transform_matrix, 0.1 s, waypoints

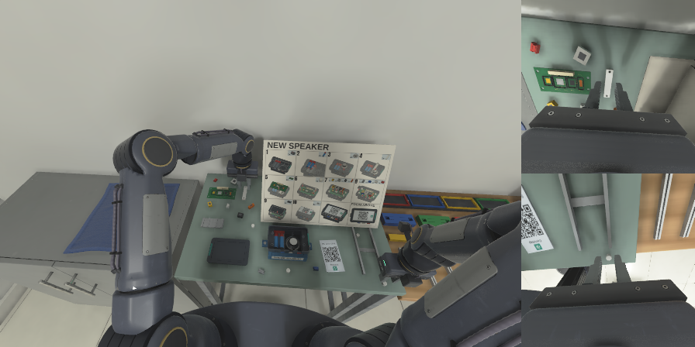R 268 -353 41, 0 0 -100, 0 -100 0, 23. L 582 105 42, 0 0 -100, 0 -100 0, 25. Base. Camera 53 4 694, 68 5 -73, 7 -100 0
right matrix: 1.000 -0.001 -0.001 0.268 -0.001 -1.000 0.001 -0.353 -0.001 -0.001 -1.000 0.041; gripper: 0.023
left matrix: 1.000 0.000 -0.002 0.582 0.000 -1.000 0.003 0.105 -0.002 -0.003 -1.000 0.042; gripper: 0.025
base: 0.000 0.000 0.000

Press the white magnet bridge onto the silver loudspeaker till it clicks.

right matrix: 1.000 0.000 -0.001 0.268 0.000 -1.000 -0.001 -0.352 -0.001 0.001 -1.000 0.041
left matrix: 1.000 0.001 0.007 0.577 0.001 -1.000 0.001 0.104 0.007 -0.001 -1.000 0.031
base: 0.001 0.000 0.000
